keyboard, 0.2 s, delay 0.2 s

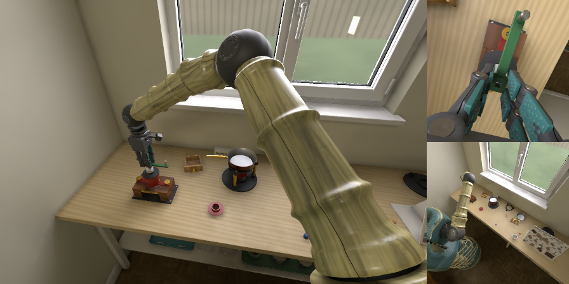R -293 572 639, 0 100 0, -16 0 -99, 21. Base. Camera 782, 0 59 81, 100 0 0

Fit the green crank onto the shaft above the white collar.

> f6 x8
